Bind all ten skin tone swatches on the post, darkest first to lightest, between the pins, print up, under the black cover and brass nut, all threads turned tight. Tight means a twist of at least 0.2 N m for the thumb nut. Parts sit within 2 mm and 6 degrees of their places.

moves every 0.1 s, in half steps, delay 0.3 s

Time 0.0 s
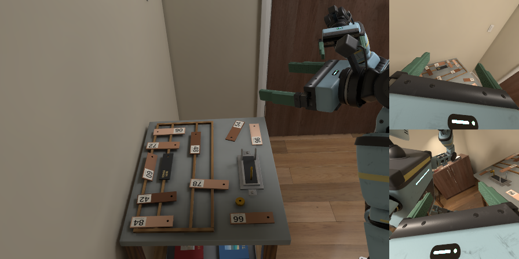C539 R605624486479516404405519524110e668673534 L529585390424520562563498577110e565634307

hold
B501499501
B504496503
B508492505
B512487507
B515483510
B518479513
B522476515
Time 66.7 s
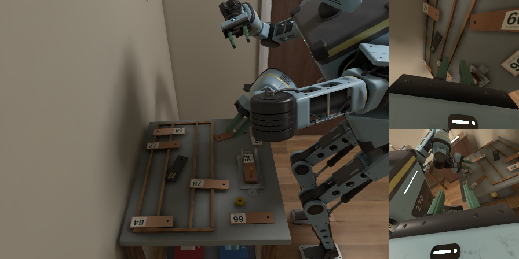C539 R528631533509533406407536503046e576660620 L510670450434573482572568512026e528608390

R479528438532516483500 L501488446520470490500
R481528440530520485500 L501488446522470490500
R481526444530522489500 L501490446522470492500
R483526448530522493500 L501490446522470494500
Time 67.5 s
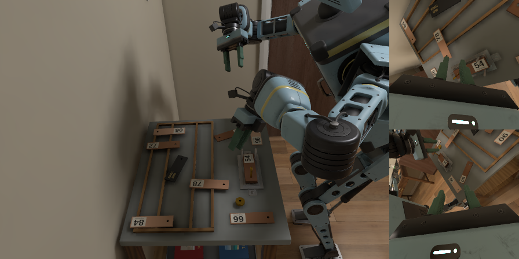C539 R519643508498569427423546545046e550648607 L511665427455587482564546561026e551610364

R479518466522530508500 L497494444524472501500
R479516470520530512500 L497496444524472503500
R477516472518530514500 L499498442522470504500
R475510477514530518500 L497496442522470506500
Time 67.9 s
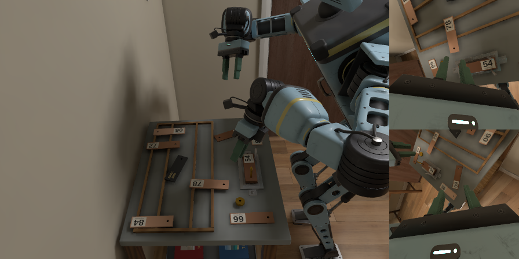C539 R515647499482581443434533568046e540642597 L511663415461591488549532581026e565612354

R476508481512530520500 L495496442524472507500
R476504485510528522500 L495498440524472509500
R474502487509528524500 L497498440520474510500e570520490
R474504489507528526500 L495498448518476510500e558518497
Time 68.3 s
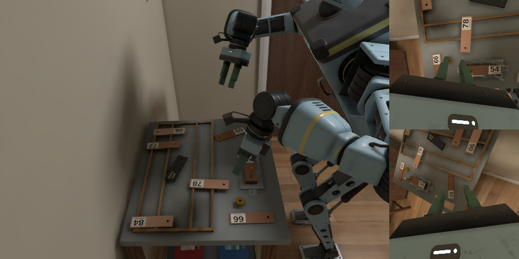C539 R509650493462584460449517584046e534638586 L510663403459591495529518594026e581615348

R474510491505526524500 L495498456514480510500e548514499
R480524492502520520500e494492482 L495498468510486508500e534510499
R486542496502514516500e498492492 L498500480506492506500
R492540500502508510500e500500498 L500500492
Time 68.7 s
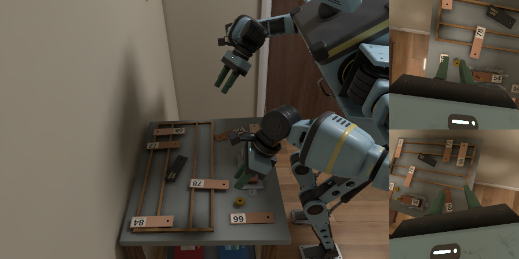C539 R504651490441577475466504594046e530636578 L509662391454589501510504599026e596619346

R496532500e502510500 L500500498
R500518500e502508502 L500500500
R500506500
hold
